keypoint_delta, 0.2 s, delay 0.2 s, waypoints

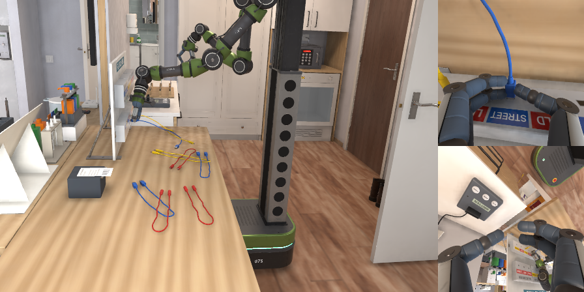R -202 307 2527, -19 94 -29, 84 0 -55, 20, tips 0 -19 129, 12 18 131, -12 19 131. L -395 526 1919, -19 98 8, 4 9 -100, 8, tips 0 12 127, 12 -14 129, -12 -12 130. Base. Camera 1429, 1 31 95, 100 -5 0

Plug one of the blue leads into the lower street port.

R498500499505501498497501503t500499500i500500500m500500500 L494499500499498507500500491t500480487i500519487m500519488 B500501500
